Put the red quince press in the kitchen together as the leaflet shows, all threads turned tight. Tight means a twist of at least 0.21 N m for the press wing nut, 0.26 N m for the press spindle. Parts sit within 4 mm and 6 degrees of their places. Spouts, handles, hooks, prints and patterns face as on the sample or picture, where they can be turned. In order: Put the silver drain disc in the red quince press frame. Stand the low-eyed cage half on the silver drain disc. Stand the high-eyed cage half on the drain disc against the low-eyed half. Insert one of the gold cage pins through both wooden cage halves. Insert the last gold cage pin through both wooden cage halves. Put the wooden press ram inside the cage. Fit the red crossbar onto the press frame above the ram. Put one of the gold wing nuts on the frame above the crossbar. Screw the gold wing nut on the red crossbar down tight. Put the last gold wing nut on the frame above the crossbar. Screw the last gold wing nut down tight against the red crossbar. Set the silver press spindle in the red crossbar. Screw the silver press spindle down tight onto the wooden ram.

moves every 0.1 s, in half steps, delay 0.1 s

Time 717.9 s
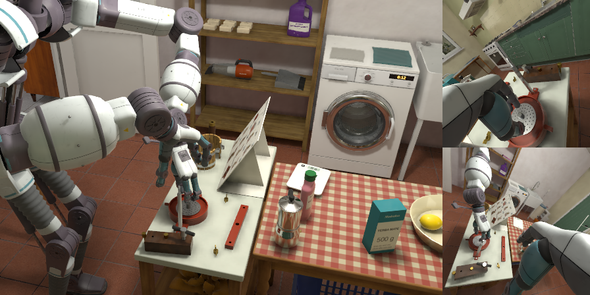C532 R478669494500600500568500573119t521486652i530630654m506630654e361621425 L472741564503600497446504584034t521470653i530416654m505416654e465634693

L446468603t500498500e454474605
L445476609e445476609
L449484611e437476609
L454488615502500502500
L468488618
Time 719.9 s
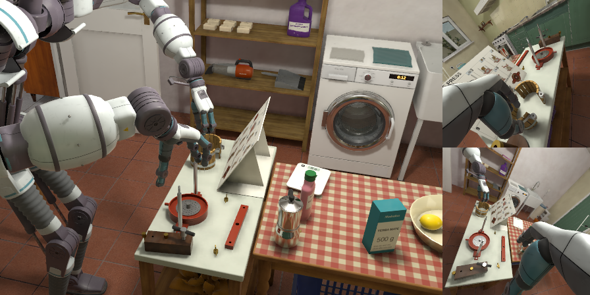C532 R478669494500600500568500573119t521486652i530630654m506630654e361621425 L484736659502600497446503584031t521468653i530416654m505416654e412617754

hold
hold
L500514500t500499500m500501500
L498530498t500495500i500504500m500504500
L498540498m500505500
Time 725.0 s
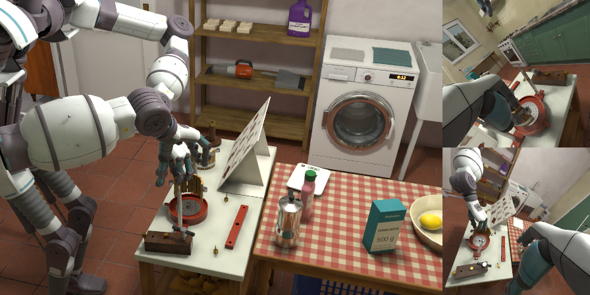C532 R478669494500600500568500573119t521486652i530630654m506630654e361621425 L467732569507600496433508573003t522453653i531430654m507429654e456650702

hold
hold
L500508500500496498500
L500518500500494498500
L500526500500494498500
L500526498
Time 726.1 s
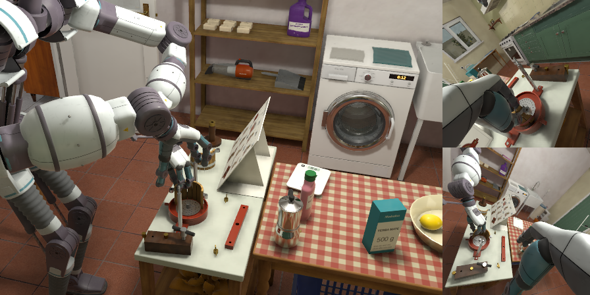C532 R478669494500600500568500573119t521486652i530630654m506630654e361621425 L467740568509600496430509571003t522453653i531430654m507429654e455655699

L498500498
hold
hold
Lt502484495i499511496m500507497
Lt501494499i500504499m500503499
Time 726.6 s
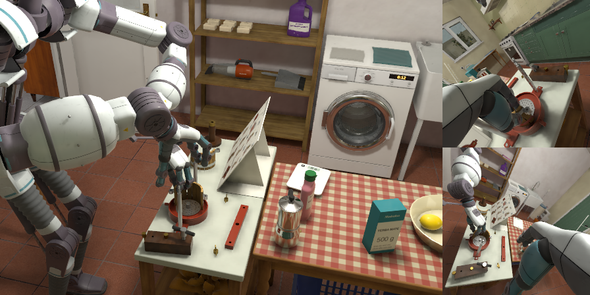C532 R478669494500600500568500573119t521486652i530630654m506630654e361621425 L467740568509600496430509571003t522453653i531430654m507429654e455655699

Lt500501500i500499500m500499500
hold
Li500499500m500499500
Lt500501500m500499500
Lt500503500i500497500m500497500
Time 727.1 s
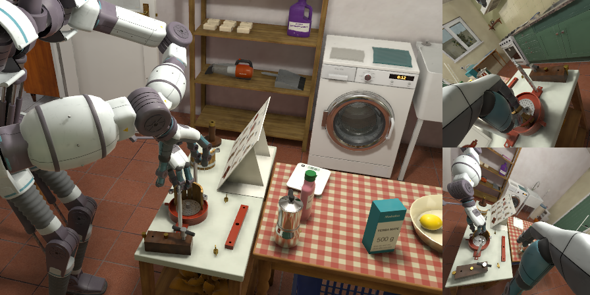C532 R478669494500600500568500573119t521486652i530630654m506630654e361621425 L467740568509600496430509571008t522456653i531428655m507426655e455655699

Lt500506500i500494500m500494500
Lt500506500m500496500
Li499497500m499498500
hold
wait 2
L500474500500502500500t500503500i500497500m500497500
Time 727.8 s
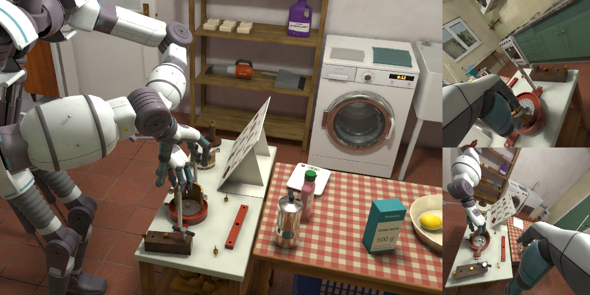C532 R478669494500600500568500573119t521486652i530630654m506630654e361621425 L467740568509600496430509571019t522462653i530422655m506422655e455655699

L500444502500504500500t500506500i500494500m500494500
L500412508502510502500e518436520
L500400520501516504500e517414533
L500406539502516502500e503410552
L495430558502516502500e483422568
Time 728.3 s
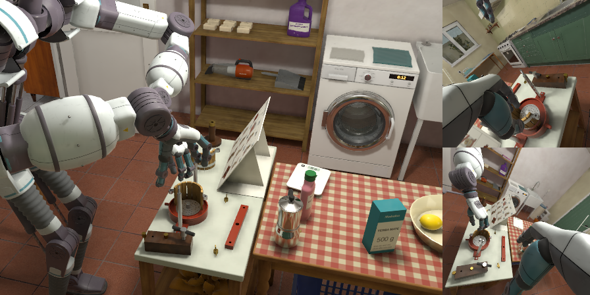C532 R478669494500600500568500573119t521486652i530630654m506630654e361621424 L467721570508600496436508577031t522467653i530416655m506416655e457640706

L494464583501516504500e460436585
L495492603501518504500e443444600
L506514618501520504500e432444602
L520526623501520504500e430440593
L545530621501520504500
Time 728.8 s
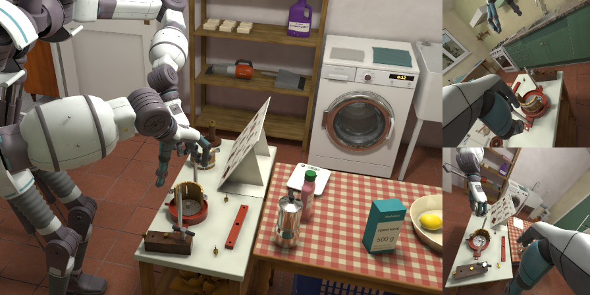C532 R478669494500600500568500573119t521486652i530630654m506630654e361621425 L466716595505600496449506586031t522467653i530416655m506416655e443624730

L562532610503522505500
L570532589503520505500
L569530569503516505500
L563532557503512503500
L555544549502508500500e526470475
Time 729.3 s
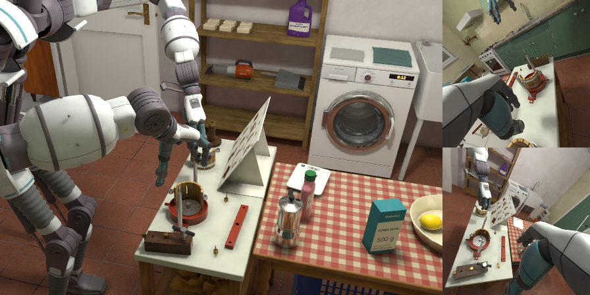C532 R478669494500600500568500573119t521486652i530630654m506630654e361621425 L481724618502600496465504593031t522468653i530416655m506416655e441607733

L542556540e510518490
L523554524e498546502
L510538512e492546507
L503518505e495524503
L498508500e498512502
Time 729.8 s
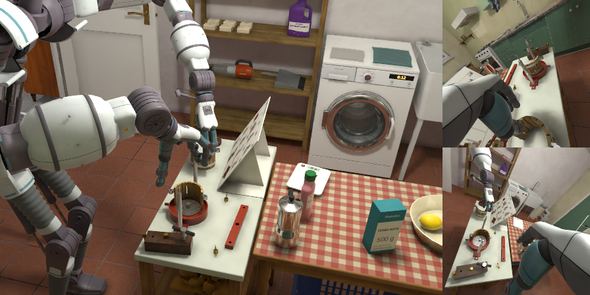C532 R478669494500600500568500573119t521486652i530630654m506630654e361621425 L489736626501600496467504594031t522468653i530416655m506416655e442614732

Le498502502
hold
hold
hold
L502498500
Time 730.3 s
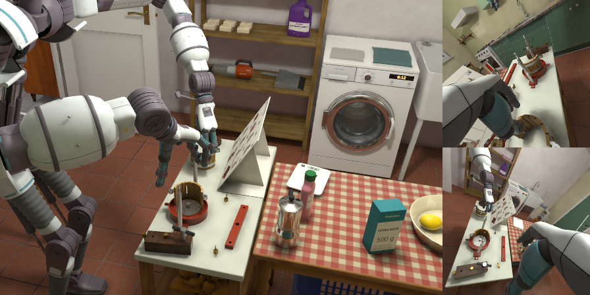C532 R478669494500600500568500573119t521486652i530630654m506630654e361621425 L489736625501600497467504594031t522468653i530416655m506416655e442614733

hold
hold
hold
L500502500t500499500m500501499
L498514500t500496500i500504500m500505499e496520501
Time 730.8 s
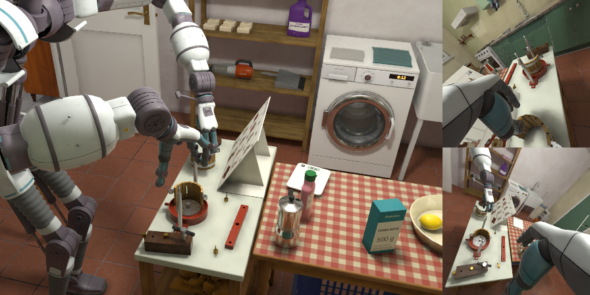C532 R478669494500600500568500573119t521486652i530630654m506630654e361621425 L489736625501600497467504594031t522467653i530416655m506416655e442614733

L498528500500500502500t500495500i500505500m500506500e493538503
L498538500i500505500e491548504
L500538500t500496500i500505500m500504500e491546502
L502524500t500497500i500505500m500505500e493528503
Lt499497500i500505500m500505500e496510501
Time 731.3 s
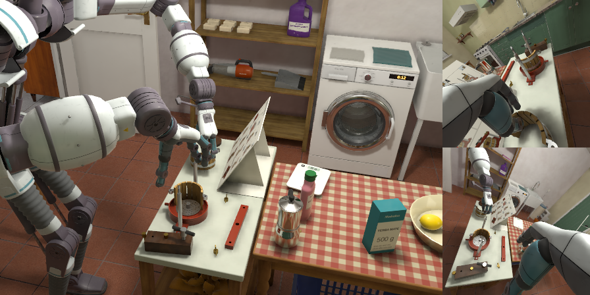C532 R478669494500600500568500573119t521486652i530630654m506630654e361621424 L489744625500600497467503594017t522461653i530424655m506424654e440623733

Lt499496500i500506500m500505500
Li500506500m500505500
Lt500496500i500506500m500505500
Lt500496500i500506500m500505500
Lt500496500i500506500m500506500
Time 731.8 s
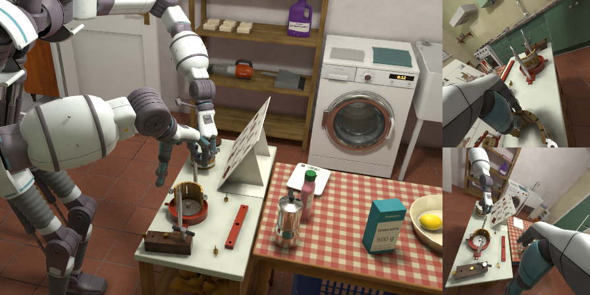C532 R478669494500600500568500573119t521486652i530630654m506630654e361621425 L489744625501600497467503594005t521457653i530431655m506431655e440624733

Lt500497499i500504499m500501499
Lt502487496i500508496m500503498
Lt503478491i499513493m501505496
Lt503476491i499515493m501507496
Lt503476491i499516493m501508496
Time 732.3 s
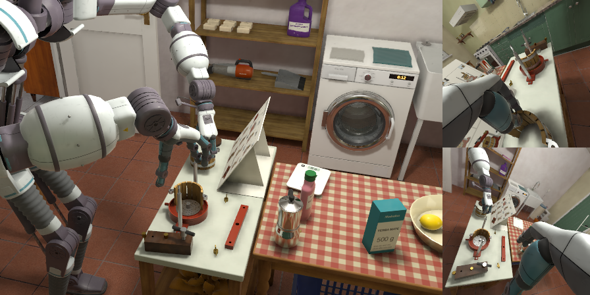C532 R478669494500600500568500573119t521486652i530630654m506630654e361621425 L489744625501600496467504594001t521454652i529433654m506433654e440624733

Lt503477492
Lt502480493i500515494m500507497
L498494500t502484495i500512496m500505498
L497474497
L492452492
L473436474
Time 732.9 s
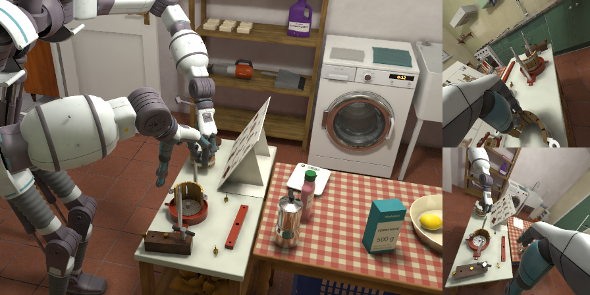C532 R478669494500600500568500573119t521486652i530630654m506630654e361621425 L488739625501600496467504594002t521455653i530433655m506433654e439622735

L449430452t502481494i500513495m500506498
L431434431t503479492i499515494m501507497
L417446420502498502500t503476491i499516493e508512490
L414458409
L419462404
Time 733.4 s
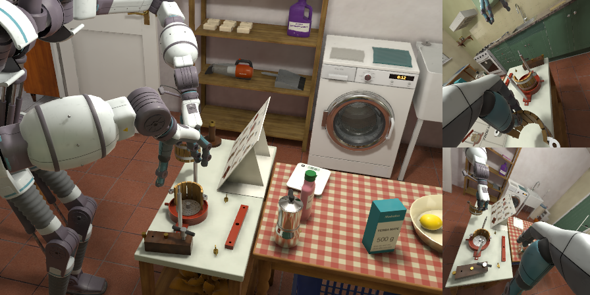C532 R478669494500600500568500573119t521486652i530630654m506630654e361621425 L470724607500600497466503594001t521455653i529434655m506433654e439623734

L433462395
L453458387e561528428
L481458381500500502500e574516408
L509458377e576506396
L537460381e573496391
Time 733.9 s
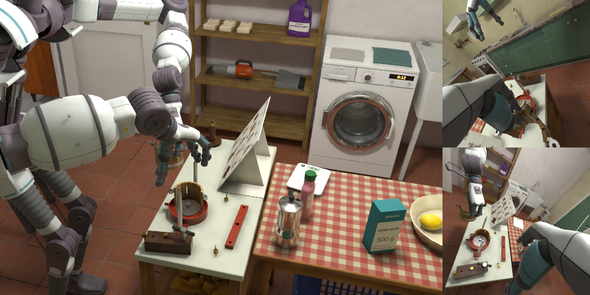C532 R478669494500600500568500573119t521486652i530630654m506630654e361621425 L461713578499600498466502594001t521455653i529434655m506433654e455630714

L554466387e567488392
L561476393500498500500e558488394
L561482399
L549504419
L538524441
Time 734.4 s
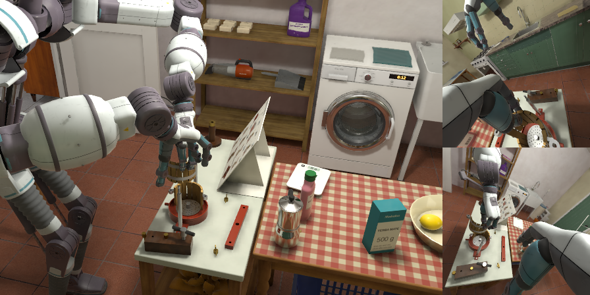C532 R478669494500600500568500573119t521486652i530630654m506630654e361621425 L475708550499600498465501594001t521455653i529434655m506433654e469628687

L524532466
L511530486
L502520498
L500508502500500500500
hold
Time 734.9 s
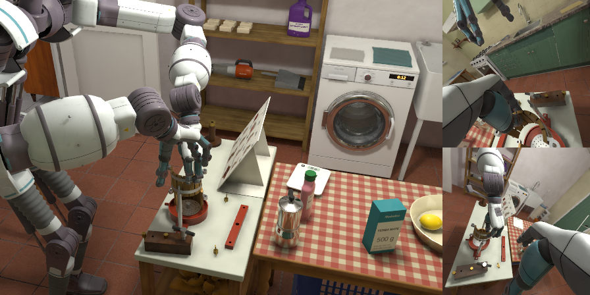C532 R478669494500600500568500573119t521486652i530630654m506630654e361621425 L479714546499600498465501594001t521455653i529434655m506433654e470632682

hold
hold
hold
L500506500500506502500
L498516498500510502500e504492493
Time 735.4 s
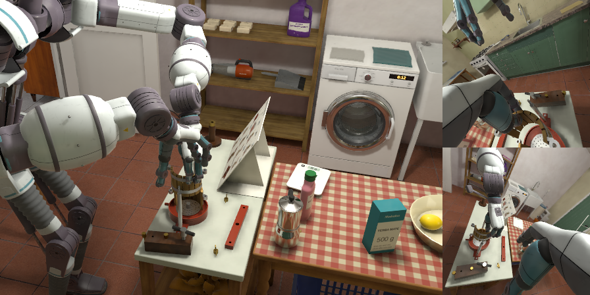C532 R478669494500600500568500573119t521486652i530630654m506630654e361621425 L479715545498600498467501594001t521455653i529434655m506433654e470632682

L500526498
L500534500502504500500
L500542502
L500548500
L500550500
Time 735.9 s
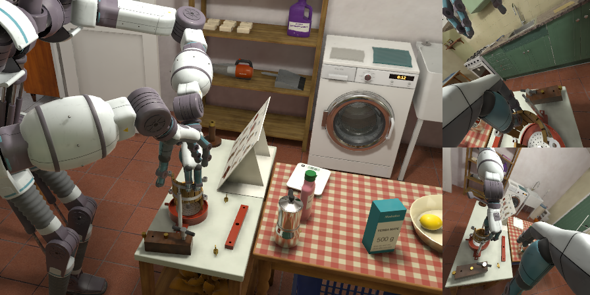C532 R478669494500600500568500573119t521486652i530630654m506630654e361621425 L479725545498600499470500595001t521455653i529434655m506433654e470636680

L500548500e495526495
L500542502e495522495
L498538500e495520497
L500530500e495518497
L500526502e497516497
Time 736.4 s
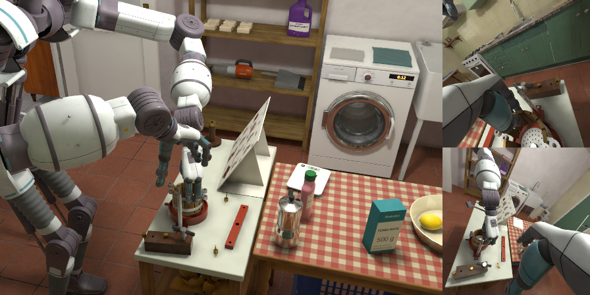C532 R478669494500600500568500573119t521486652i530630654m506630654e361621425 L478736545498600499470500595001t521455653i529434655m506433654e468642678

L500518502e496510499
L500514502e498508500
L503506505t504476491e497502503
L502508511e498502508
Le498498508
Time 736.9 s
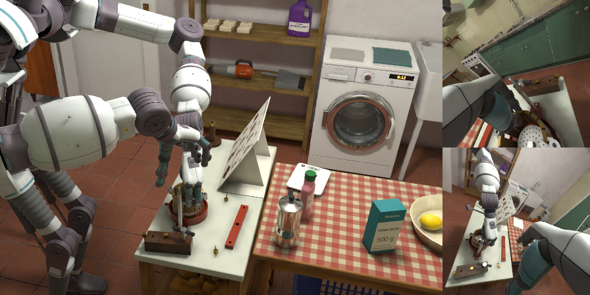C532 R478669494500600500568500573119t521486652i530630654m506630654e361621425 L479739547498600499470501595001t521455653i529434655m506433654e467644679

hold
hold
hold
hold
hold
hold
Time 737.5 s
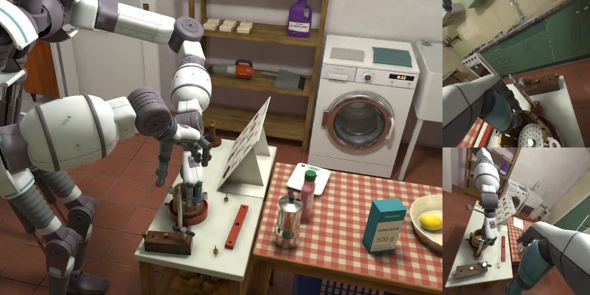C532 R478669494500600500568500573119t521486652i530630654m506630654e361621425 L479739547498600499470501595001t521455653i529434655m506433654e467644679

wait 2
L498502500t502488496i500508497m500503499
Lt500501500i500501500m500501500
Li500499500m500499500
hold
Lt500499500i500499500m500498500
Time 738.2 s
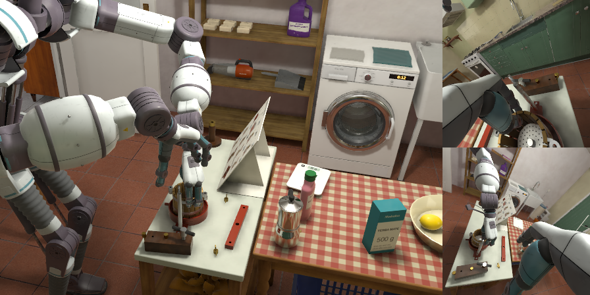C532 R478669494500600500568500573119t521486652i530630654m506630654e361621425 L479739547498600499470500595005t521457653i530432655m506432654e467644679

Lt500500499i500498500
Lt500504500i500494500m500495500
Lt501508500i500489500m500491500
Li500492500
Lt500503500
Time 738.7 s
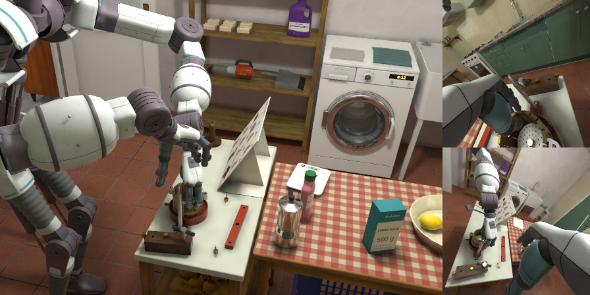C532 R478669494500600500568500573119t521486652i530630654m506630654e361621425 L479739547498600499470500595020t521463653i530423655m506424654e467644679

Lt500499500
Lt500497500
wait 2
Rm500499500
Ri497500500m500482500
Ri494500500m501443481
Ri493500499m502433457
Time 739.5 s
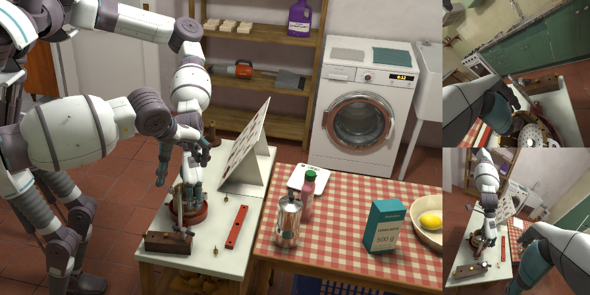C532 R478669494500600500568500573112t521486652i527629653m506607653e361621425 L479739547498600499470500595019t521462653i530422655m506422655e467644679

Ri494500499m502447442
Rm502477457
Ri499500500
Rm500499493
hold
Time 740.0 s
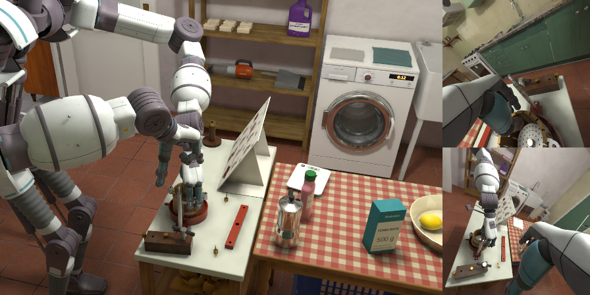C532 R478669494500600500568500573085t521486652i522630653m508554594e361621425 L479739547498600499470500595019t521462653i530422655m506422655e467644679

Rm500500499
hold
Rt500501501i500492502 L500498500
R495488505500496498500t500505501i500489502 L500480500
R488480510500494498500t500508501i500487501 L500456502
R474500515500492500500t500510501i500488500 L503424513500498500500e507452522
R464534525500488500500t500512501i500489500 L504406528500496500500e506438538
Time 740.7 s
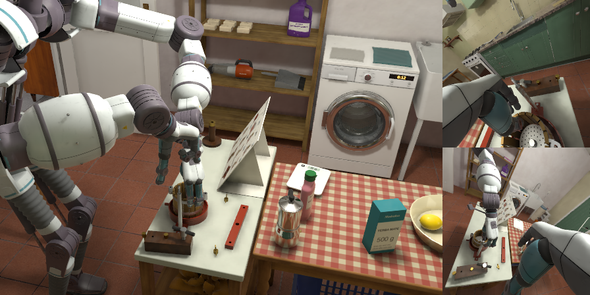C532 R476667495501600500566499575074t521491653i522616655m508554593e359620424 L479733547498600499470500595019t521461653i530422655m506422655e468639681

R454568531500484498500i500490500 L511400552500494500500e497434561
R449592534502482498500i500489500 L514408573500494500500e485436577
R449604534502482498500t500502498i500489500 L521420591502494500500m499500500e474436588
R449608536502480498500t500505499i500489500 L521430599502494500500e465440593
R449608534502480498500t500508499i500489500 L521440607502494500500e458446595
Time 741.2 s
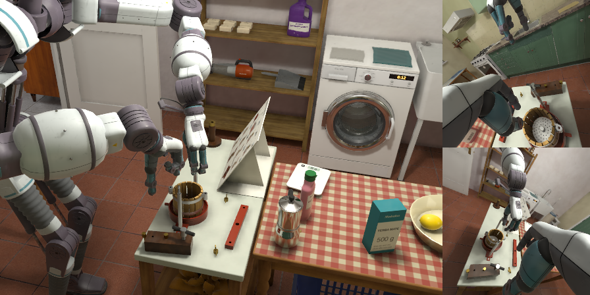C532 R464688503502600501554498584054t522503654i522599655m508554593e354622424 L482710565499600499465501594019t521461653i530422655m506422655e463623702

R449608534502480498500t500510500i501489500 L523446610502492500500e450450595
R451608534500480498500t500511500i500495500 L525448610e445454592
R454606533500480498500t500511500i500496500 L525446610502494500500e439454589
R457612529502480500500t500512500 L522452612502494502500e434462586
R462606524502482500500t500511500 L522452612502494502500e431466579
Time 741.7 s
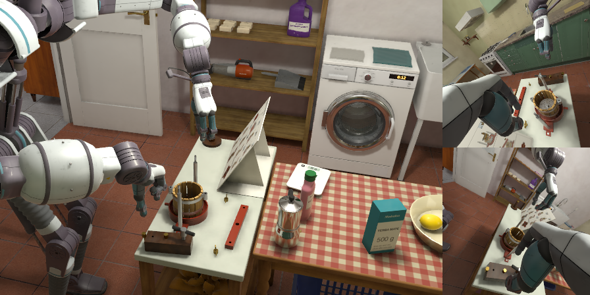C532 R451717512503600502537497593033t522518653i522589655m508554593e355631425 L488695593500600499460501592019t521461653i530422655m505422655e448612726

R471596520500488500500t500501500i500497500e516534510 L525460608502494500500e431474573
R479582514t501510498i502486497m500500498 L522474601502494500500e435486561
R490558508t500501500i500499500m501500500 L520490584502494500500e446494547
R493544503t500504500i500503500m500500501 L514510567e460502534
R500522502t500504500i500501500m500500501 L508524539500498500500e478506518
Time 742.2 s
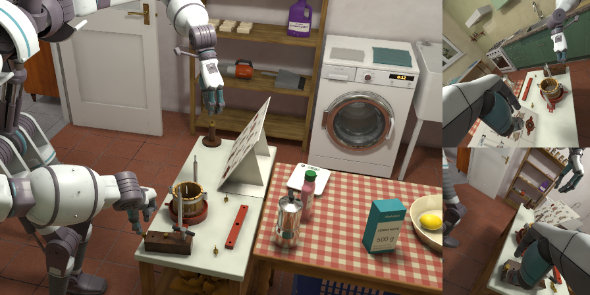C532 R446739516502600503530496595019t522528653i523581654m509554592e358639428 L493688618500600500455500589019t521461653i530422655m505422655e432608741

Rt499502501i499503501 L504528517500498500500
L503520505
hold
Rt500499500
hold
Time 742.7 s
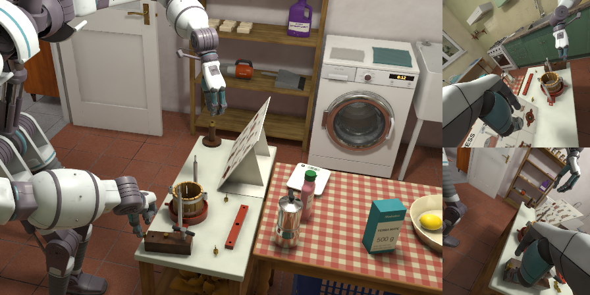C532 R446741516503600503530496595021t521529654i522587655m509554593e358639428 L494692622500600500454500589019t521461653i530422655m505422655e431609742

R500502500t500503500i500497500
R498510498500498500500t500507500i501493500
R497520497t500510500i501490500
R496528499502500500500t500512500i501489500
R498530502t500511500i501493500
R500520500t500505500i501493500
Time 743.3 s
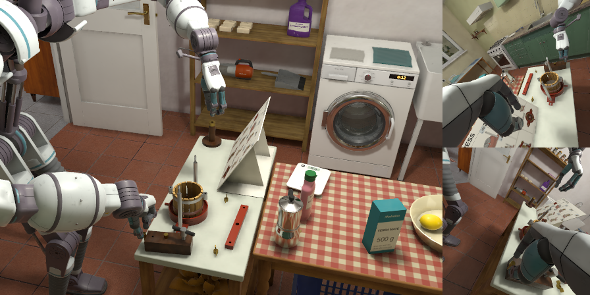C532 R445745516502600504530496595004t521540654i524576655m509554593e359642429 L494693622500600500454500589019t521461653i530422655m505422655e431609742

Rt500500499i500497499
Rt500503498i501493498m500500499
Rt501509497i502491497m500499496
Rt502513496i502490496
Rm500500496
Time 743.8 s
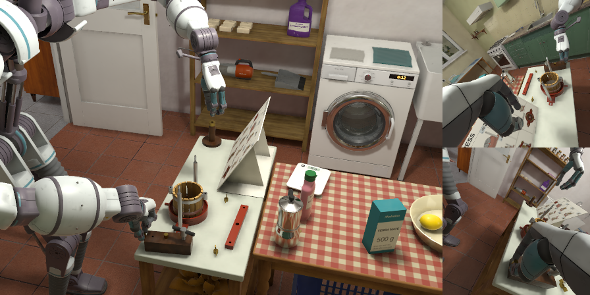C532 R445747516502600504530496595000t521543653i524572655m509554591e359642429 L494692622500600500454500589019t521461653i530422655m505422655e431609742

Rt501512497i501489497m500500496
Rt501511497i501489497m500500496
Rm500500496
Rm500500496
R500498500
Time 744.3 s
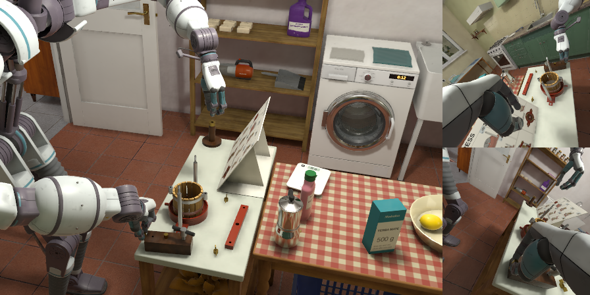C532 R445747516502600504530496595000t521544653i524572655m509554585e359642429 L494692622500600500454500589019t521461653i530422655m505422655e431609742

R500478500m500500496
R500454500
R502432502
R503420507502502500500m500501498
R511420525502506502500
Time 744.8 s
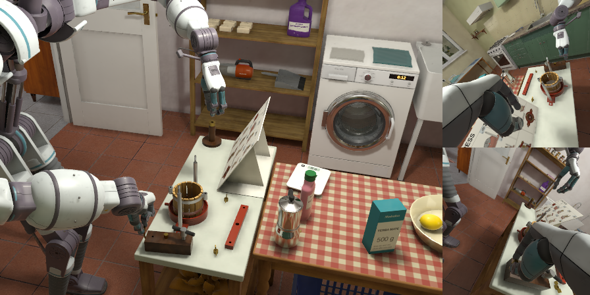C532 R445736516503600504530496595000t521544653i524572655m509554580e356636427 L494692622500600500454500589019t521461653i530422655m505422655e431609742

R520428549503508505500
R531436574505510505500e541510507
R537446592505512503500e558522515
R540456603505512503500
R540464607505512503500
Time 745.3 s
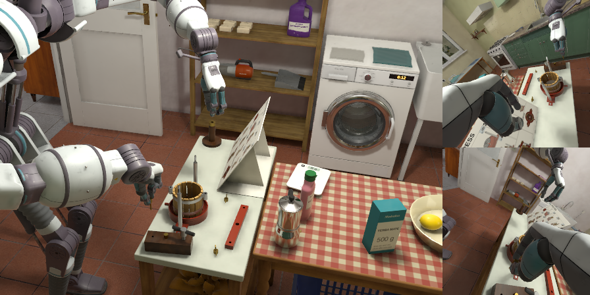C532 R452719534500600507539493592000t521544653i524572655m509555579e368640430 L494693622500600500454500589019t521461653i530422655m505422655e431609742

R538476605505512503500
R537486599505510503500
R531504581504506501500
R523522561
R513532536e528526523 L498500500
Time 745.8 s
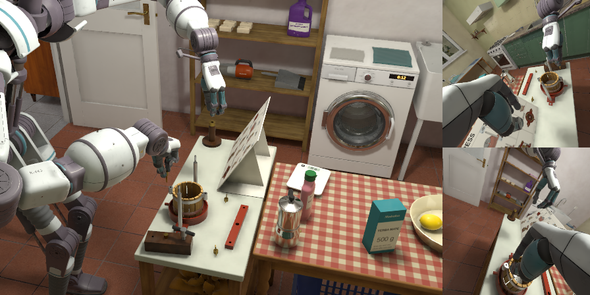C532 R461716559498599511546491588000t521544653i524572655m509555579e385653440 L494693622500600500454500589019t521461653i530422655m505422655e431609742

R504532517
R501520504
hold
hold
Rt503510497m500501500
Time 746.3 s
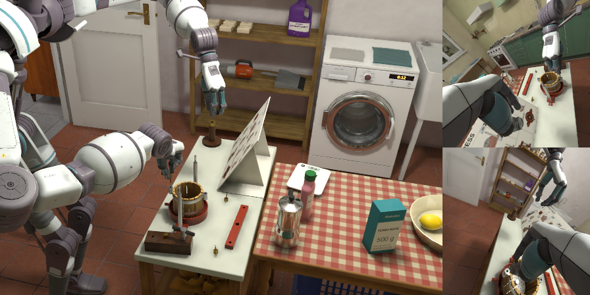C532 R462721562498599511546491588000t521544653i524572655m509555579e387655441 L494692622500600500454500589019t521461653i530422655m505422655e431609742

hold
R500506502496500499500
R498514502492500498500
R498518502492500498500
R500516502
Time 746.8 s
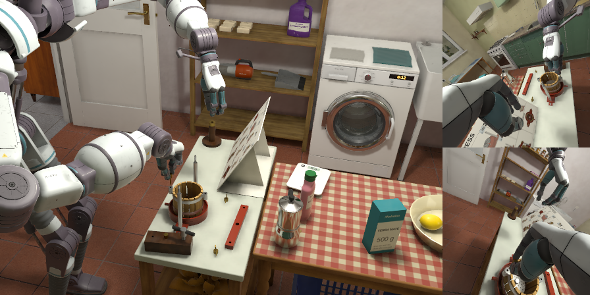C532 R462723562499600508546494589000t522544653i524572655m509556579e388656442 L494693622500600500454500589019t521461653i530422655m505422655e431610742

R500510500
hold
hold
hold
R500510500
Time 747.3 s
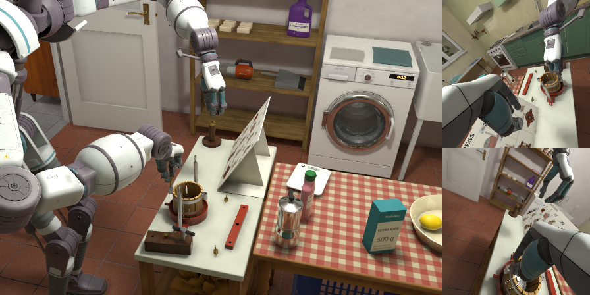C532 R462725562499600507546494589000t522544653i524572655m509556579e388657442 L494692622500600500454500589019t521461653i530422655m505422655e431609742

R500520500
R500526502
R500526500
R500522500
R500516500
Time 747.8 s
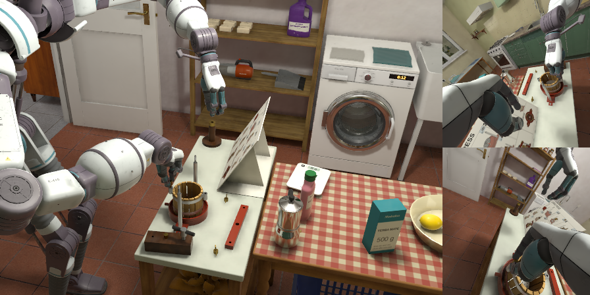C532 R462731562499600507546494589000t522544653i524572655m509556579e387659444 L494693622500600500454500589019t521461653i530422655m505422655e431610742

R500508500
R500504500
hold
hold
Rt501508498i502491497
Rt500503499i500497499
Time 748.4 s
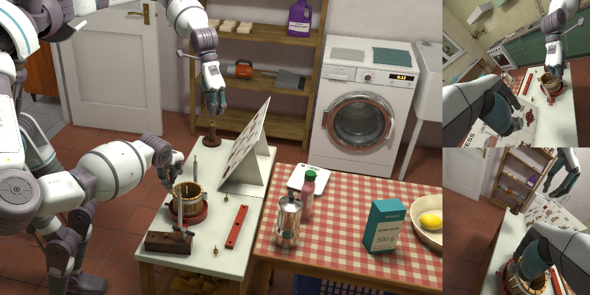C532 R462732562499600507546494589000t522544653i524572655m509556579e387660444 L494692622500600500454500589019t521461653i530422655m505422655e431610742

Rt500499500i500501500
hold
Rt500499500i500501500
Ri500501500
Rt500497500i499503500
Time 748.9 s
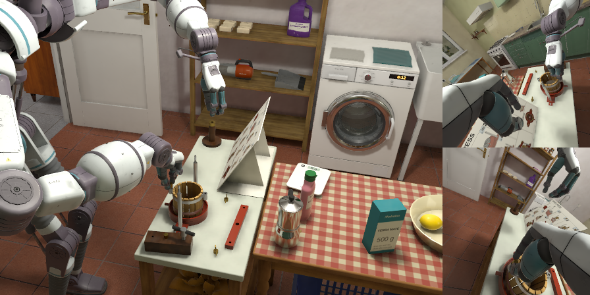C532 R462732562499600507546494589003t522541653i524574655m509556579e387660444 L494692622500600500454500589019t521461653i530422655m505422655e431610742

Rt500493500i499507500m500499503
Rm500498505
Rt500496500m500499509
Rm500501506
Rm500500504
